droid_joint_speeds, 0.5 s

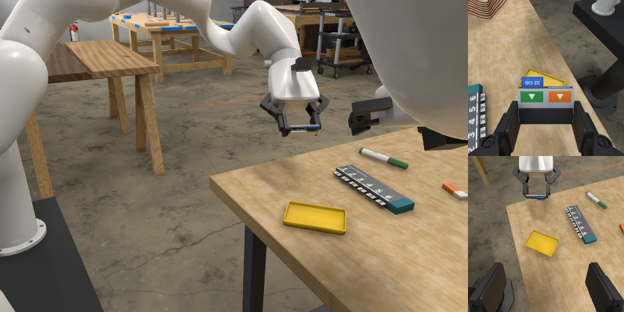R joints 25 -15 -21 131 60 51 -98, 527 -177 267, 33 75 -57, 91 -41 -1, 89. L joints 0 39 8 75 44 88 -118, 613 88 165, -34 -72 -61, -91 42 0, 59. Camera 87 -466 435, 50 76 -42, 84 -54 1

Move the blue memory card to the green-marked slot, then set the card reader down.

[0.00, 0.00, 0.00, 0.00, 0.00, 0.00, 0.00, 0.00, 0.36, 0.01, -0.04, -0.02, -0.43, -0.24, 0.06, 0.45]
